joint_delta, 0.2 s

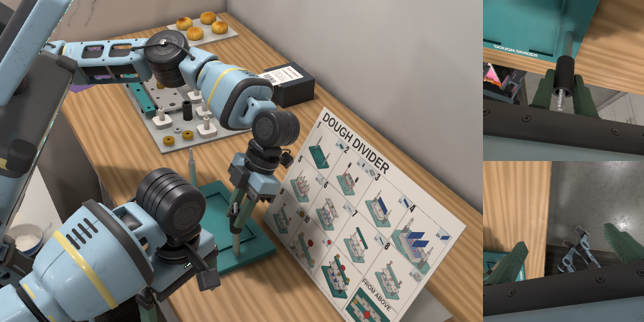R joints 141 64 -92 104 -76 105 -98, 468 -363 1058, 0 0 -100, -64 -77 0, 110. L joints 129 -2 -110 50 137 -87 76, 540 -45 944, -38 -22 -90, 50 -86 0, 26. Torso joints 385. Base. Camera 577 -953 1789, -2 79 -61, 100 2 -1

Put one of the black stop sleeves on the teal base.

R499500500500500499500500 L475499488502490525491474 B500500500
